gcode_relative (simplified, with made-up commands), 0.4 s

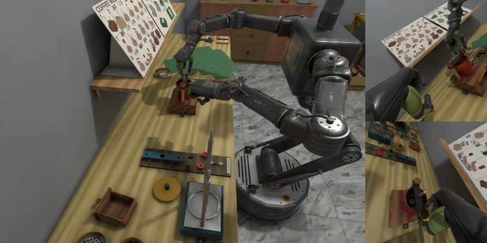R 582 -57 187, -4 -3 -100, 62 78 -5, 22, tips 15 22 124, 15 73 126, 7 44 74, -10 40 66, -21 39 59. L 510 213 218, 44 -24 -87, -76 41 -50, 12, tips 17 -27 106, 18 -66 108, 6 -44 74, -10 -40 66, -22 -39 60. Base. Camera 448 977 760, 11 -74 -66, -99 -14 0

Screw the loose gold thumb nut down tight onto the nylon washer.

T1 G91 G1 X-0.3 Y-0.7 Z-0.2 A-0.4 B0.5 C-0.4 S11.2
T1 M100 (thumb) -0.1 6.8 0.0
T1 M100 (index) -0.6 -9.0 0.1
T2 G91 G1 X0.0 Y0.0 Z0.0 A0.0 B0.0 C0.0 S12.9
